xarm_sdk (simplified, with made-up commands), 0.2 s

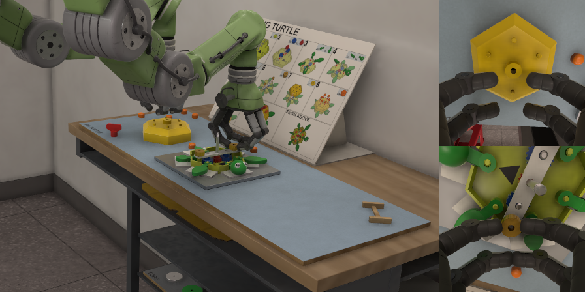R 535 11 41, 0 0 -100, -41 91 0, 14, tips 19 -15 130, 18 15 130, -18 7 126, -18 -6 126. L 470 232 70, 0 -1 -100, 4 -100 1, 27, tips 19 21 131, 18 -21 131, -18 -20 130, -18 20 130. Base. Camera -344 -1142 522, 55 77 -31, 82 -57 5
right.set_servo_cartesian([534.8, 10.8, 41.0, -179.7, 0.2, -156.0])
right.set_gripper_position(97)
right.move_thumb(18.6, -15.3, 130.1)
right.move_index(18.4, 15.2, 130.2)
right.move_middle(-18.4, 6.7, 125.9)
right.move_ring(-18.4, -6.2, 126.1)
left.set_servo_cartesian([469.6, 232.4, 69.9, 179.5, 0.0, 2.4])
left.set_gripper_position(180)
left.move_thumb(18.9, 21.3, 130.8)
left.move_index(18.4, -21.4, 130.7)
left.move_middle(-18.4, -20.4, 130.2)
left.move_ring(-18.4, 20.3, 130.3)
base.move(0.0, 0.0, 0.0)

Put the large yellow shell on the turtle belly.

right.set_servo_cartesian([536.2, 2.3, 41.3, -180.0, 0.2, -185.6])
right.set_gripper_position(0)
right.move_thumb(18.6, -6.9, 125.9)
right.move_index(18.4, 1.6, 123.8)
right.move_middle(-18.4, 2.4, 124.1)
right.move_ring(-18.4, -1.9, 124.2)
left.set_servo_cartesian([469.4, 232.1, 70.0, 179.6, 0.0, 2.4])
left.set_gripper_position(179)
left.move_thumb(18.8, 21.3, 130.8)
left.move_index(18.4, -21.3, 130.6)
left.move_middle(-18.4, -20.3, 129.9)
left.move_ring(-18.4, 20.5, 130.3)
base.move(0.1, -0.1, 0.0)
